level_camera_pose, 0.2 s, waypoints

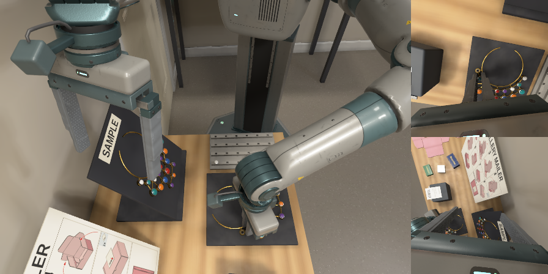R -160 345 237, -10 97 -23, -92 0 40, 128. L 76 677 236, 0 100 0, -31 0 95, 11. Base. Camera 697, -4 79 62, 100 5 0
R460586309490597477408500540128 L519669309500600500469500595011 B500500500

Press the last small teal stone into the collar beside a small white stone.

L519672309500600500469500595000
